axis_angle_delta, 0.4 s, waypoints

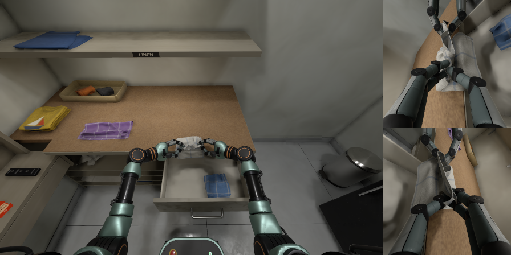R 570 -52 836, 51 77 -39, 60 1 80, 0, tips 0 -3 146, 12 6 148, -12 1 146. L 564 55 833, 52 -77 -38, -60 0 -80, 0, tips 0 7 146, 12 -3 147, -12 -5 148. Base. Head 0 48. Camera 132 0 1465, 67 0 -74, 0 -100 0

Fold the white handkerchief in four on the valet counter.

right position: -1.0 0.0 -0.6; rotation: 0.24 -0.97 0.04 1.8; thumb: 0.0 2.5 -1.7; index: 0.0 -2.3 -1.2; middle: 0.0 -1.9 -1.1
left position: -0.9 -0.1 -0.5; rotation: -0.01 -1.00 0.02 1.6; thumb: 0.0 -1.4 -0.7; index: 0.0 1.0 -0.5; middle: 0.0 1.2 -0.6
base: 0.0 0.0 0.0
